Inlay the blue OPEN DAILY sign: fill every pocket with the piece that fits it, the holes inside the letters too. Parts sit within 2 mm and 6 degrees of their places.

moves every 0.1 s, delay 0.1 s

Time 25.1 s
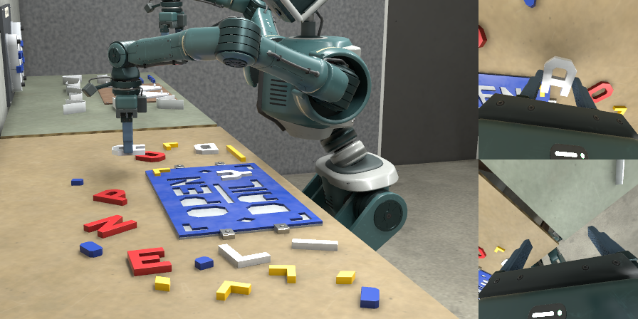C515 R444562786500600500524500597110e512527811 L435602628500600500485500599057e498537588

L542501468500498499500e540497468
L542501468499498499500e541500471
L541500469499498500500e543506472
L541500468500498500500e545510474
L542500468500498499500e547513476
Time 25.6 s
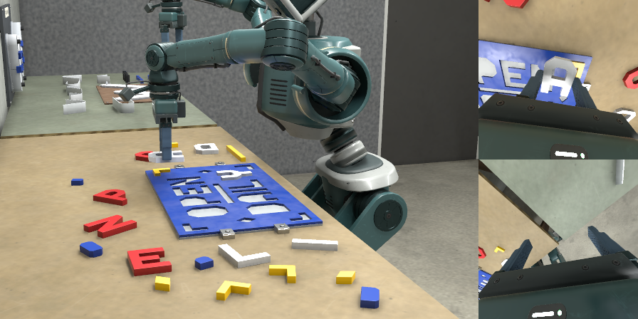C515 R444562786500600500524500597110e512527811 L458602611500600500482500598057e521537570

L542501468500498499500e548517480
L541501468500498499500e550521483
L542501468499498499500
L542501468499498499500
L542503468500498499500
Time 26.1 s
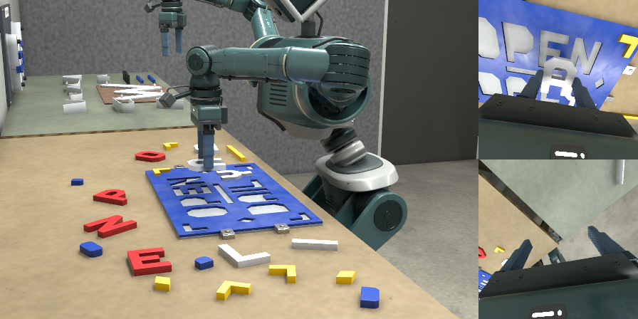C515 R444562786500600500524500597110e512527811 L482602593500600500478500598057e549548560

L539506470500498499500
L535509472499498499500
L528512478499498499500
L521513483
L514511489
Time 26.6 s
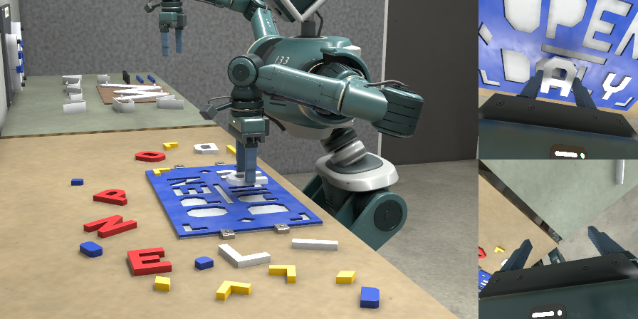C515 R444562786500600500524500597110e512527811 L502606579500600500474500597057e572569560

L508509494
L503505497
L500501499500499500500
hold
L500500500
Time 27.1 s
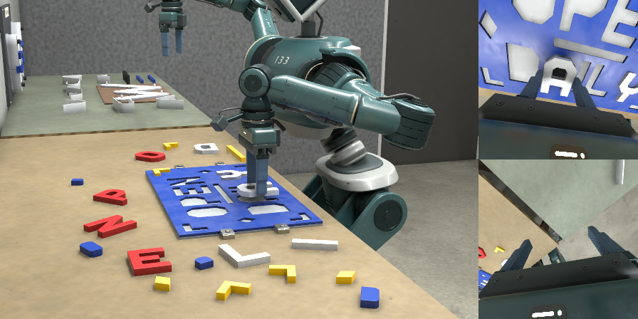C515 R444562786500600500524500597110e512527811 L506610576501600500474500596057e577574562

hold
L500501500
L500503500
L500505500
L500505500
L500505500
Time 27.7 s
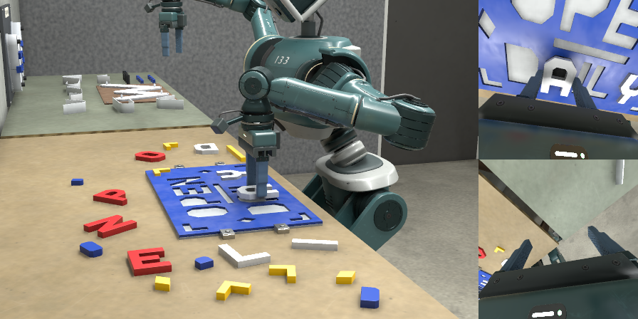C515 R444562786500600500524500597110e512527811 L506612576501600500473500596057e577574562

L500505500
L500504500
L500503500
hold
hold
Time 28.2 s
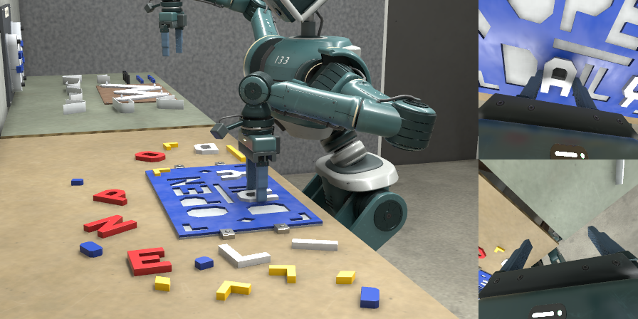C515 R444562786500600500524500597110e512527811 L506614576501600500473500596057e578574562

L500500500500500500510
L500500500500500500507
hold
hold
L500499500
L500494500
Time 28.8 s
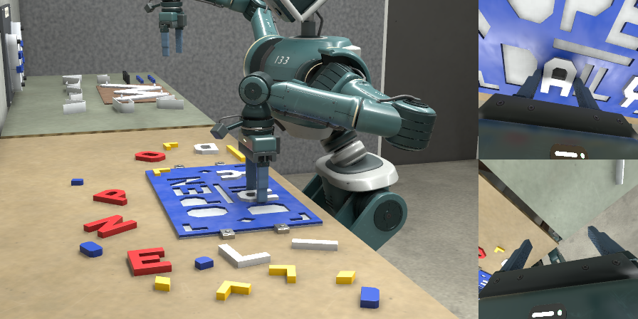C515 R444562786500600500524500597110e512527811 L506614576501600500473500596064e578574562

L499489500
L492485501500497500500
L483483502500494500500
L473485503500492500500
L465488503500489500500
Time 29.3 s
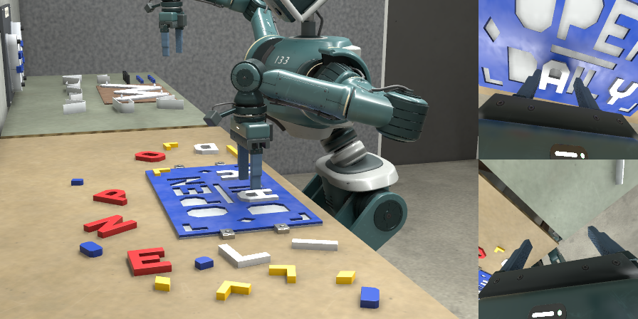C515 R444562786500600500524500597110e512527811 L501607576501600500468500595064e573570560

L457493504500486500500
L451497505500485501500
L448498505500484501500
L448499505500484500500
L449500505500484500500
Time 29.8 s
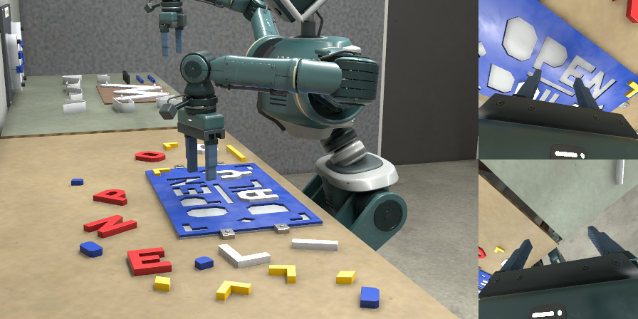C515 R444562786500600500524500597110e512527811 L475604578501600500443501582064e550552559

L449500505500484501500e453482514
L448501504500484501500
L449502504500484501500
L452505504500485501500
L456507503500487501500
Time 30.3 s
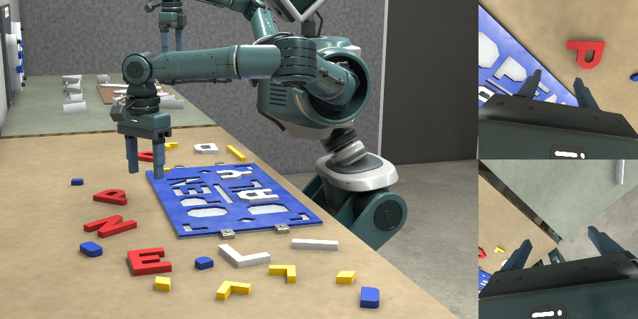C515 R444562786500600500524500597110e512527811 L447605581501600500421501561064e523544567

L465510503500489501500
L475511501500492501500
L485510500500495500500
L491508500
L496505500499499501500
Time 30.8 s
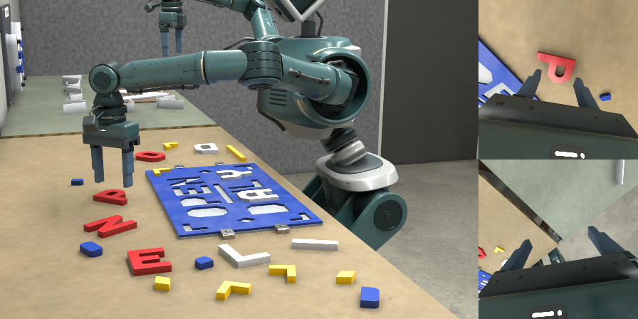C515 R444562786500600500524500597110e512527811 L432610582501600500412501548064e507547575

hold
L500499499500500500500
hold
hold
L501505500
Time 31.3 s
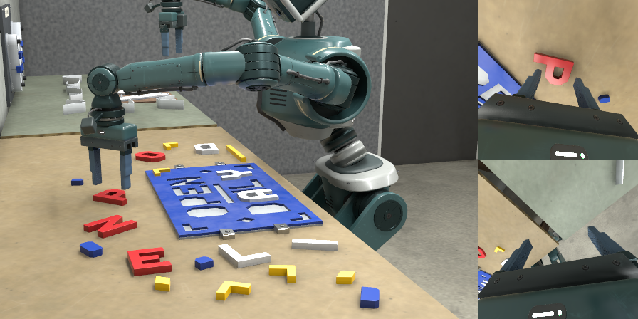C515 R444562786500600500524500597110e512527811 L431611582501600500412501547064e506548576

L501509500
L501510499
L500508500
L500505500
L500503500
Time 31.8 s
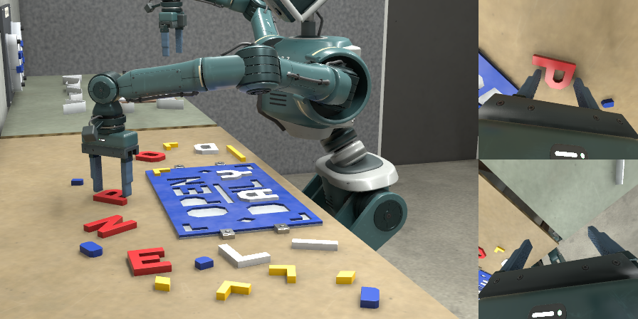C515 R444562786500600500524500597110e512527811 L431615582501600500412501547064e506549575

hold
hold
L500500500500500500482
hold
hold
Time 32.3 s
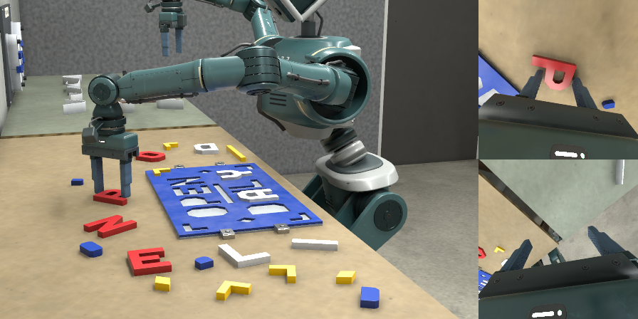C515 R444562786500600500524500597110e512527811 L431615582501600500412501547054e506550575

hold
hold
L500500500500500500494
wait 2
L500494500e499494502
L501488500
L506480499500497500500
L513476497500493500500
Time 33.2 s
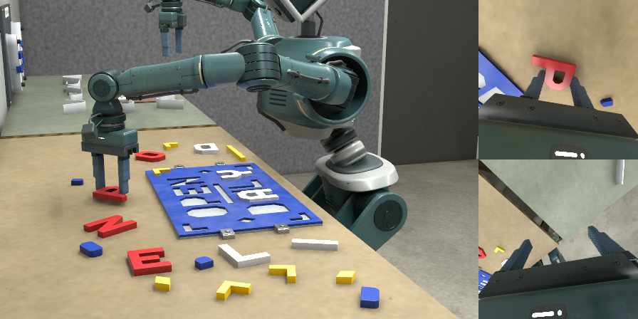C515 R444562786500600500524500597110e512527811 L432613582501600500412501547050e506548576

L522478494500489500500
L530483492500485499500
L536490490501481499500
L540495489500479500500
L542500489500479500500
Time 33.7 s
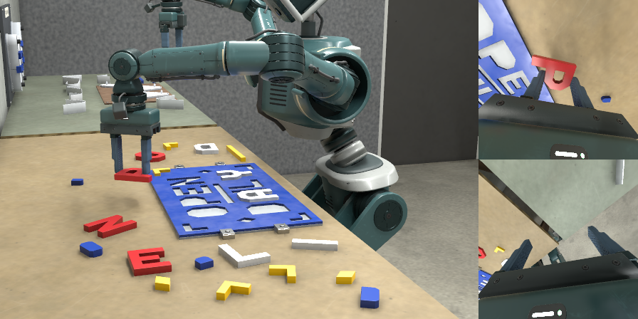C515 R444562786500600500524500597110e512527811 L445603578501600500403501525050e519543569

L541503490500479500500e540503485
L539506490500480499500
L535509491500482499500
L529512492500485499500e528520490
L521513494500489500500
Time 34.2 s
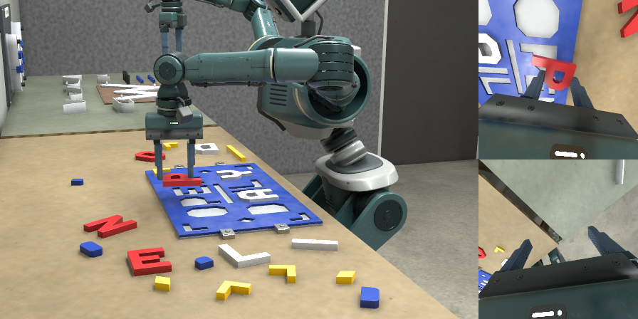C515 R444562786500600500524500597110e512527811 L467605573500600500401500486050e541546561

L513511496500493500500
L507508498500496500500
L503505499
hold
hold
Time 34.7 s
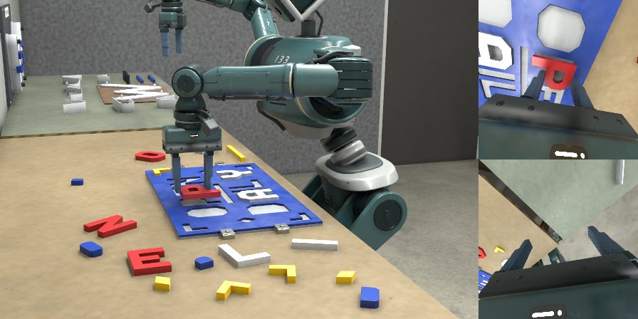C515 R444562786500600500524500597110e512527811 L474610571500600500403500474050e548552559

hold
L499502501
L500504501
L500505501
L500505500
L500505500
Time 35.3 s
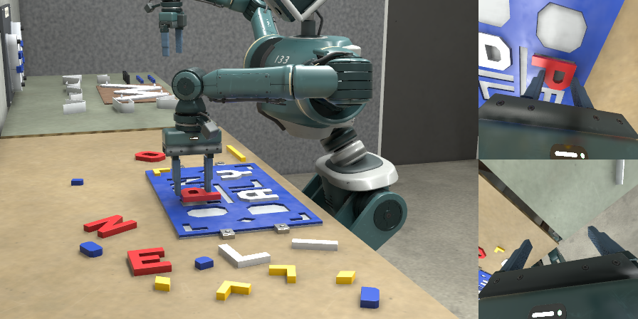C515 R444562786500600500524500597110e512527811 L474612571500600500403500474050e548553559

L500505500
L500504500
L500505500
hold
hold
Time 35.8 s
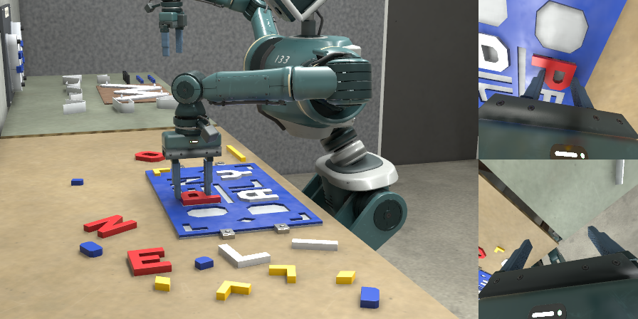C515 R444562786500600500524500597110e512527811 L474613571501600499403500474050e547553559

L500502500
L500499500
L500497500
L500496500
L500497500
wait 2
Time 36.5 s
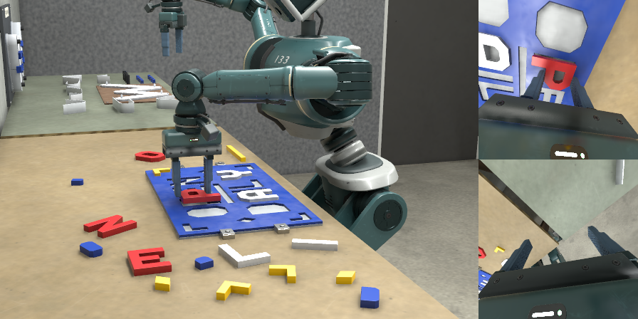C515 R444562786500600500524500597110e512527811 L474612571500600500403500474050e548553559

hold
L500500500501500500500
L500501500
L500502500
L500503500
L500504500
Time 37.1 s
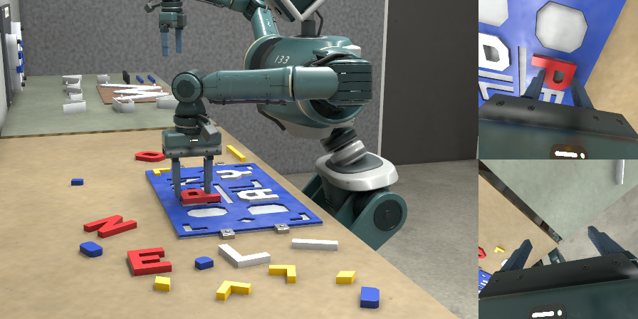C515 R444562786500600500524500597110e512527811 L474612571500600501403501474050e548553559

L500504500
L500504500
hold
hold
L501501500
L501498500
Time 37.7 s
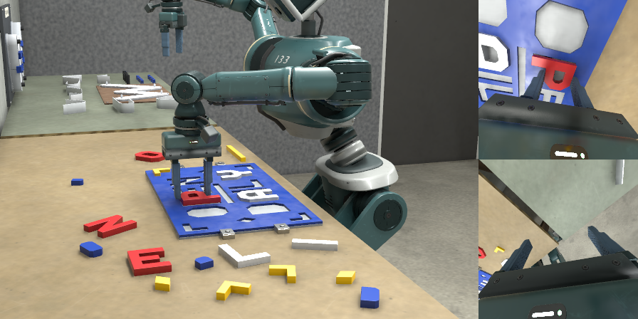C515 R444562786500600500524500597110e512527811 L474613571501600500403501474050e547553559

L500497500
L500496500
L500497500
hold
hold
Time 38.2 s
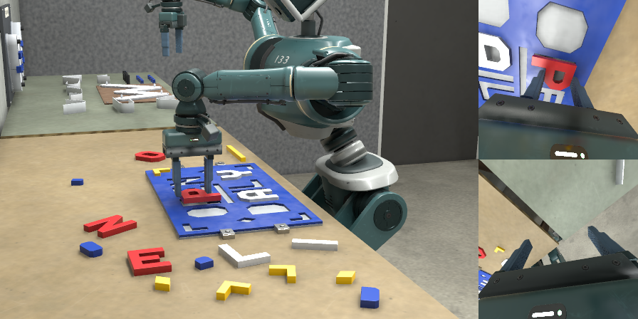C515 R444562786500600500524500597110e512527811 L474612571500600501403501474050e548553559

hold
L499500500
L499501500
L500503500
L500504500
L500504500
L500504500
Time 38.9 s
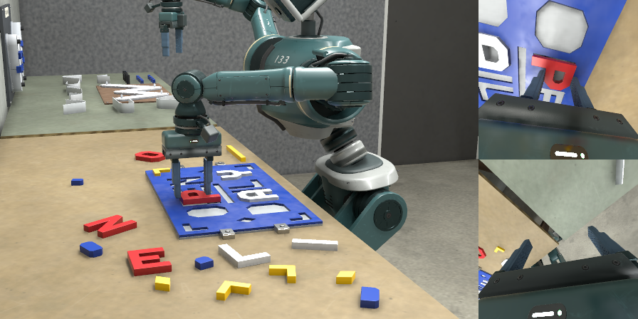C515 R444562786500600500524500597110e512527811 L474613571500600501403500474050e548554559

L500504500
hold
L501505500
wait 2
L500501500
L500499500
L500497500
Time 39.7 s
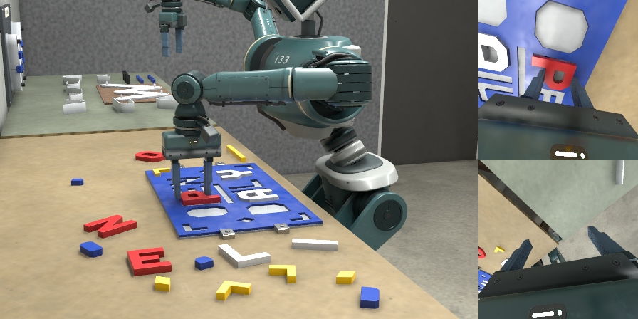C515 R444562786500600500524500597110e512527811 L474613571501600500403501474050e548554559

L501496500
L500497500
hold
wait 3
L501500499
L501501499
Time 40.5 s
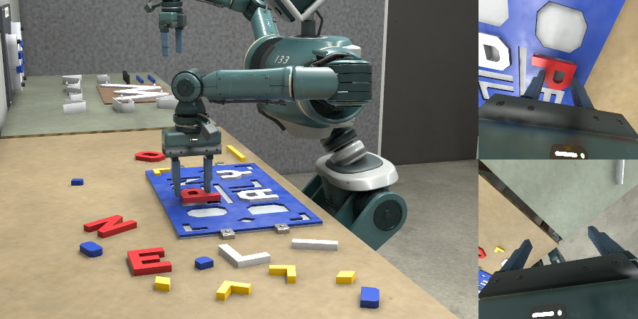C515 R444562786500600500524500597110e512527811 L474612571500600501403501474050e548553559

L500503500
L500504500
L500504500
L500504500
L500504500
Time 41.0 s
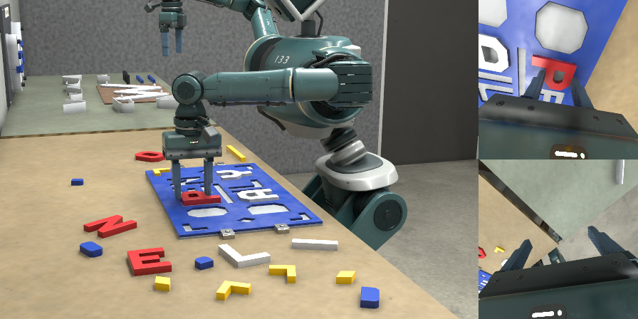C515 R444562786500600500524500597110e512527811 L474613571500600501403500474050e548554558

hold
hold
L500500500499500500510
L500500500499500500507
L500500500500500500500
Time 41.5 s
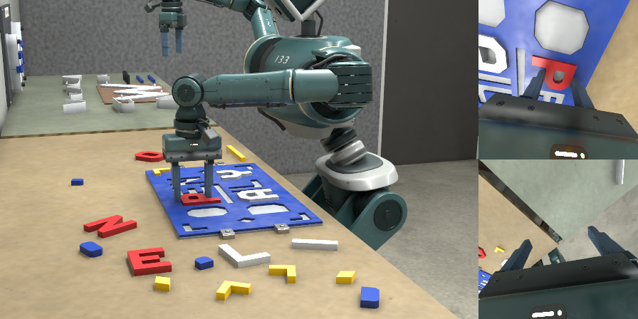C515 R444562786500600500524500597110e512527811 L474614571500600500403500474056e548554558

hold
L500499500
L500495500
L499489501
L493484504e494491502
L486482508500501500480e486486504
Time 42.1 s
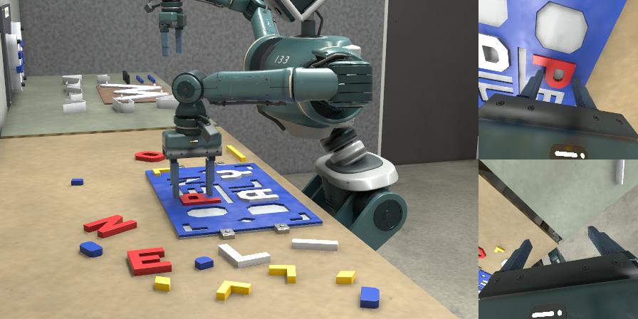C515 R444562786500600500524500597110e512527811 L474612571500600500403500474057e548554558

L477484513500503500500e475484507
L468488518500504500500
L461492522500504500500
L457496525500504500500
L455499526500505500500
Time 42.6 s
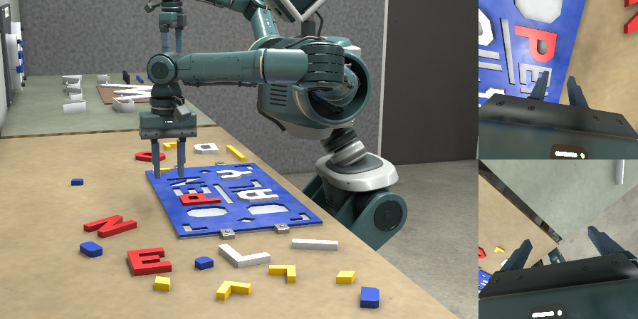C515 R444562786500600500524500597110e512527811 L459604579501600500402501479037e532545563

L454500526500505500500
L454500526500505501500
L455500525500505501500
L455500525500505500500
L455502525500505500500e458504539
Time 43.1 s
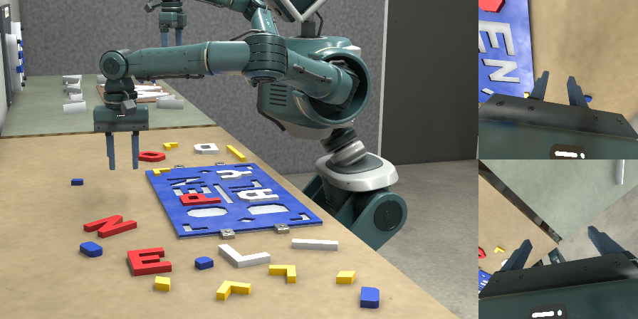C515 R444562786500600500524500597110e512527811 L434604593501600500401501488037e507544576

L457505524500505501500
L461508521500504501500
L469510516499503501500
L477511512499502501500
L486510507500502500500
